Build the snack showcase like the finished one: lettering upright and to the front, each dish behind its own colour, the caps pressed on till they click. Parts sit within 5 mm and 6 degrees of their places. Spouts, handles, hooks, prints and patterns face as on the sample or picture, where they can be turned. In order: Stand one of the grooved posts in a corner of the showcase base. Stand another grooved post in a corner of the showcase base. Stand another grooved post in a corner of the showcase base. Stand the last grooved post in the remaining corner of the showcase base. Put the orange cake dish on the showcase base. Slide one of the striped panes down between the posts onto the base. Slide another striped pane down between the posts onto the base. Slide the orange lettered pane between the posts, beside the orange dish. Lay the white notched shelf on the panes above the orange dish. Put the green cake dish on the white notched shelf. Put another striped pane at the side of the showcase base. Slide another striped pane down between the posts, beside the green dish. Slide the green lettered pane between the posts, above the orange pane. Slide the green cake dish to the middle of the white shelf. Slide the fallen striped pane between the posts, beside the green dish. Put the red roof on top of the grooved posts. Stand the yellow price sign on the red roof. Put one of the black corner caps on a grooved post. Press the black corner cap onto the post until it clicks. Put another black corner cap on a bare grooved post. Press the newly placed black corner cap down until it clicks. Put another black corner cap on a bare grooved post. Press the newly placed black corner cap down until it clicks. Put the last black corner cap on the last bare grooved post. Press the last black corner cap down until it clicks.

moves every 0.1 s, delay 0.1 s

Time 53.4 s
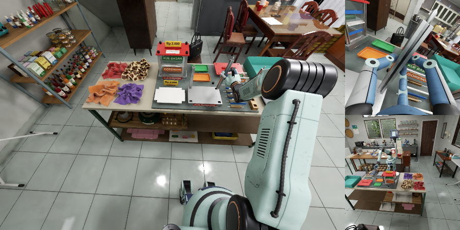C556 R590627421497516599599514501020t500479648i512510646m487510646e574551307

R500510509501501501500
R500510508501501501500
R500509506
R501507503
R502505502
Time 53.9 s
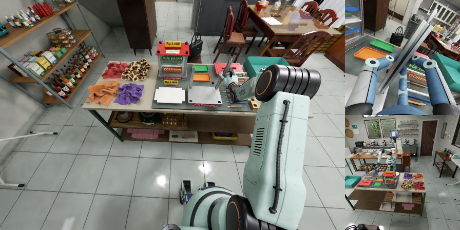C556 R591633425497514599599516500020t500479648i512510646m487510646e574557310

R502503502
R503501503
R502500503501500499500
R498500499504500496500
R492501493507500492500
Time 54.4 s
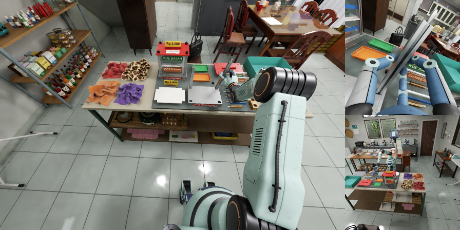C556 R591633425498510599599511501020t500479648i512510646m487509646e575559311

R488504489509500490500
R487504489509500490500
R492503493506501493500
hold
hold
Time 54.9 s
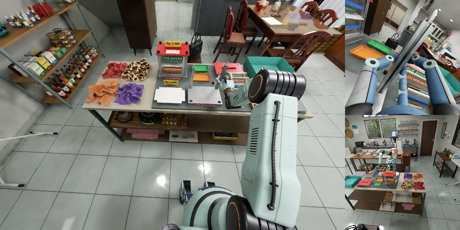C556 R587634421499500600600499501020t500479648i512510646m487509646e573562313

hold
R499505499
R498511497
R498513498
R499512500
